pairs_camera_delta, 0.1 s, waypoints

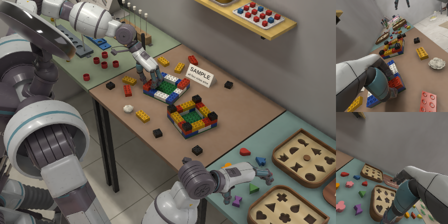R 249 246 1339, 36 58 73, 86 -51 -2, 119, tips 21 -14 152, 30 130 154, 6 130 155. L -86 -133 1956, 8 75 65, -84 -31 45, 26, tips 21 -33 153, 29 -78 154, 6 -79 153. Base. Camera 1281, -1 -73 -68

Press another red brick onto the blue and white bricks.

R: position x=+2 y=-1 z=+2 rotation rx=-0.4 ry=-0.2 rz=-0.1 thumb thumb_x=+0 thumb_y=+0 thumb_z=+0 index index_x=+0 index_y=+0 index_z=+0 middle middle_x=+0 middle_y=+0 middle_z=+0 | L: position x=-1 y=+2 z=+3 rotation rx=+0.3 ry=-0.3 rz=+0.6 grip=-14 thumb thumb_x=+0 thumb_y=-1 thumb_z=+0 index index_x=+0 index_y=+0 index_z=+1 middle middle_x=-1 middle_y=+0 middle_z=+0 | base forward=+0 left=+0 turn_left=+0.0
